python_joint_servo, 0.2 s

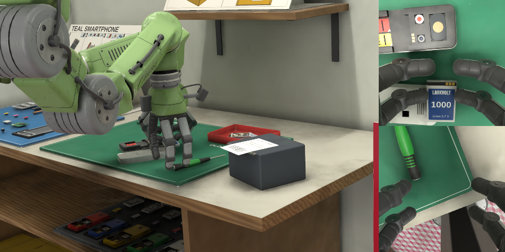R joints -20 -39 75 75 123 144 -102, 380 -88 873, 0 0 -100, -41 -91 0, 64, tips 18 -40 146, 18 40 146, -18 40 146, -18 -40 147. L joints -24 -5 63 43 119 128 -54, 521 75 855, 10 25 -96, 87 -48 -4, 16, tips 18 18 128, 18 -14 127, -18 -22 130, -18 22 130. Torso joints 710. Base. Camera -476 -1014 1245, 68 69 -24, 70 -71 -7
right.servo_j([-0.351, -0.686, 1.304, 1.315, 2.151, 2.509, -1.784])
right.gripper.move(0.064)
right.move_thumb(0.018, -0.040, 0.146)
right.move_index(0.018, 0.040, 0.146)
right.move_middle(-0.018, 0.040, 0.146)
right.move_ring(-0.018, -0.040, 0.147)
left.servo_j([-0.420, -0.080, 1.100, 0.755, 2.071, 2.226, -0.940])
left.gripper.move(0.016)
left.move_thumb(0.018, 0.018, 0.128)
left.move_index(0.018, -0.014, 0.127)
left.move_middle(-0.018, -0.022, 0.130)
left.move_ring(-0.018, 0.022, 0.130)
torso.move(0.710)
base.move(0.000, 0.000, 0.000)

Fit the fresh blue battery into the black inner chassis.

right.gripper.move(0.065)
right.move_ring(-0.018, -0.040, 0.146)
left.servo_j([-0.389, -0.224, 1.177, 0.845, 2.152, 2.105, -1.230])
left.move_middle(-0.018, -0.014, 0.127)
left.move_ring(-0.018, 0.014, 0.127)
